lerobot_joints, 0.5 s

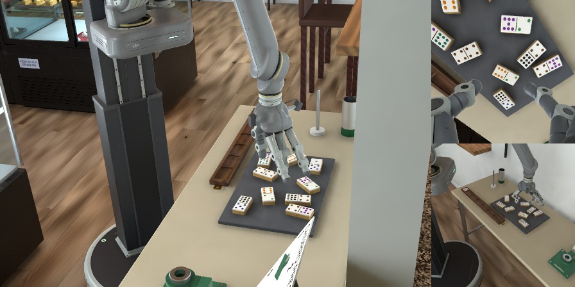R joints -28 55 -15 96 13 38 -9, 605 166 133, 0 0 -100, 100 -1 0, 71, tips 0 -48 176, 30 124 157, 0 46 178, -30 122 159. Torso joints 945. Base. Camera 1799 -590 963, -79 39 -48, 47 88 -6
{"j1.pos": -28.0, "j2.pos": 54.9, "j3.pos": -14.6, "j4.pos": 95.6, "j5.pos": 12.9, "j6.pos": 37.7, "j7.pos": -8.8, "grip.pos": 47, "thumb_x.pos": 0.0, "thumb_y.pos": -48.3, "thumb_z.pos": 176.1, "index_x.pos": 30.3, "index_y.pos": 124.4, "index_z.pos": 156.6, "middle_x.pos": 0.0, "middle_y.pos": 45.9, "middle_z.pos": 178.5, "ring_x.pos": -30.3, "ring_y.pos": 122.0, "ring_z.pos": 159.4, "t1.pos": 945.2, "forward.pos": 0.0, "left.pos": 0.0, "turn_left.pos": 0.0}

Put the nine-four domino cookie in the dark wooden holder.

{"j1.pos": -25.3, "j2.pos": 61.4, "j3.pos": -10.6, "j4.pos": 84.2, "j5.pos": 5.3, "j6.pos": 41.8, "j7.pos": -21.0, "grip.pos": 51, "thumb_x.pos": 0.0, "thumb_y.pos": -51.2, "thumb_z.pos": 176.1, "index_x.pos": 30.3, "index_y.pos": 124.5, "index_z.pos": 156.5, "middle_x.pos": 0.0, "middle_y.pos": 49.8, "middle_z.pos": 178.5, "ring_x.pos": -30.3, "ring_y.pos": 125.4, "ring_z.pos": 156.2, "t1.pos": 945.2, "forward.pos": 0.3, "left.pos": 0.0, "turn_left.pos": 0.0}
